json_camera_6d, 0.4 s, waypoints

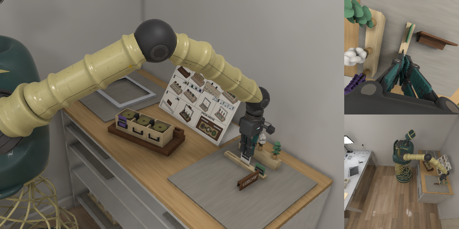R 292 138 1365, -4 85 53, -76 32 -57, 2. Base. Camera 915, 4 -85 -53
{"arm": {"position": [0.292, 0.138, 1.365], "rotation": [0.648, 0.429, -0.629, -0.760, 0.317, -0.567], "gripper": 0.002}, "base": [0.000, 0.000, 0.000]}

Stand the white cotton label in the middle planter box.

{"arm": {"position": [0.231, 0.088, 1.355], "rotation": [0.684, 0.422, -0.595, -0.728, 0.342, -0.594], "gripper": 0.000}, "base": [0.000, 0.000, 0.000]}
